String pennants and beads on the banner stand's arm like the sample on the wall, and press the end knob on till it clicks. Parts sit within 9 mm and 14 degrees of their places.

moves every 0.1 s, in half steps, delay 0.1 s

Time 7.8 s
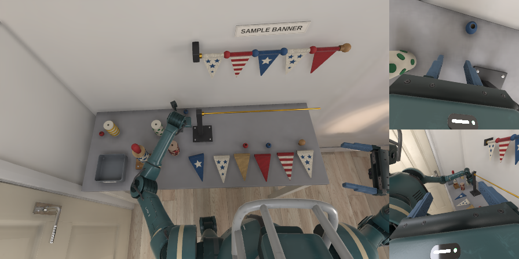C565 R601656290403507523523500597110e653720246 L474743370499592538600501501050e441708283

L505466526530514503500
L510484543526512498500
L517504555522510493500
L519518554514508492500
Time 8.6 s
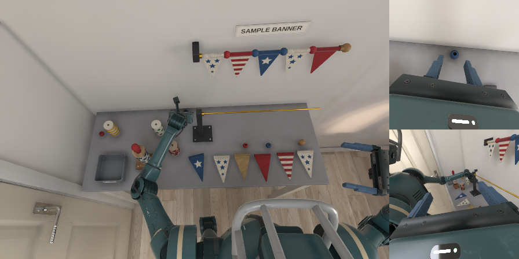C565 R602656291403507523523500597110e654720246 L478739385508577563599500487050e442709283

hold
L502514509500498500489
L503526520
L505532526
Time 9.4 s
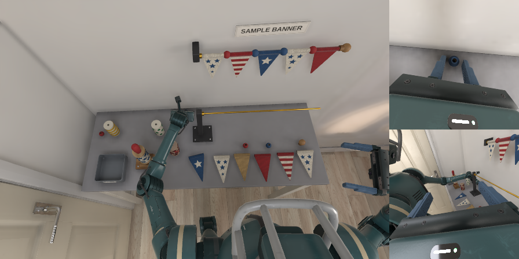C565 R602656291403507523523500597110e654720246 L479746391508577564599499488039e448710286

L501502502
hold
hold
L500500500500500500461
hold
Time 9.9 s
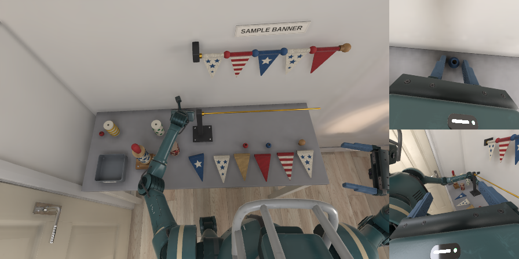C565 R602656290403507523523500597110e653720246 L479747392508577564599499488039e449710286

hold
hold
hold
hold
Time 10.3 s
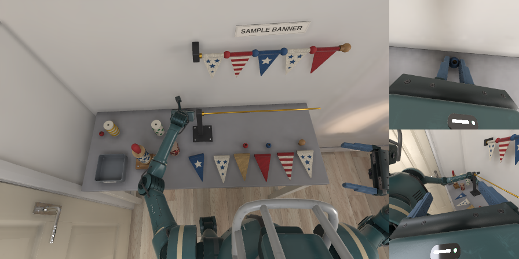C565 R602656290403507523523500597110e653720246 L479747392508577564599499488023e449710286

hold
L499498498
L499494496
L497486487
L493478475
L491464459503500500500
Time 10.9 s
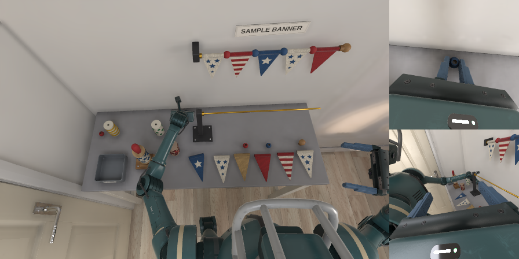C565 R602656291403507523523500597110e653720246 L479745390508577564599499488023e447710285

L494452446504502499500
L497444434504502499500
L501440426507504500500e452502456
L509438423510504500500
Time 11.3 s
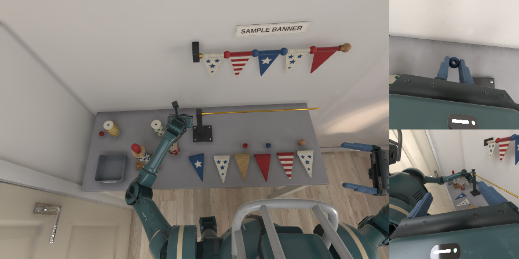C565 R602656291403507523523500597110e654720246 L478732375509574567599500487023e435711275

L519438420511506501500
L532442420511506501500
L543446422513506500500
L556452429511506501500
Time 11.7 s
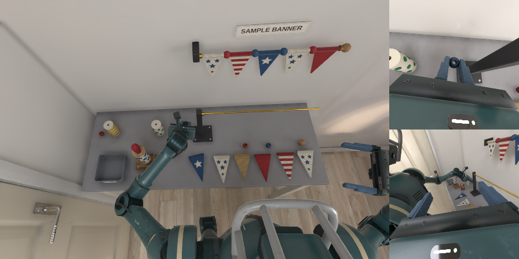C565 R602656290403507523523500597110e654720246 L483721359511568572599502483023e429710269

L569460435510506503500
L584470446508506501500
L593478454506508501500
L599488465501510502500
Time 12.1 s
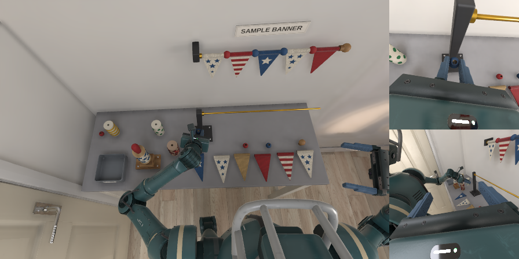C565 R602656290403507523523500597110e654720246 L502713345514563577597505478023e434713272

L605498475500512503500
L607508486497512502500
L606514494493514500500e572494551
L603524499488516501500e562482548
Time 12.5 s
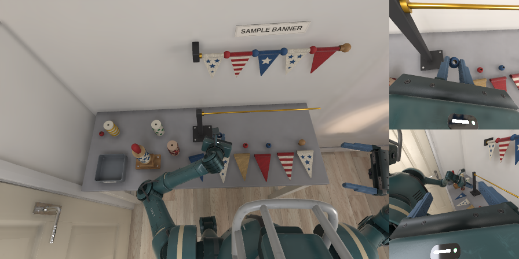C565 R602656290403507523523500597110e654720246 L525714341520565573595506469023e450715284

L602534505488516501500e565490539
L600542509488516501500
L595550513488516501500
L587560514487514500500
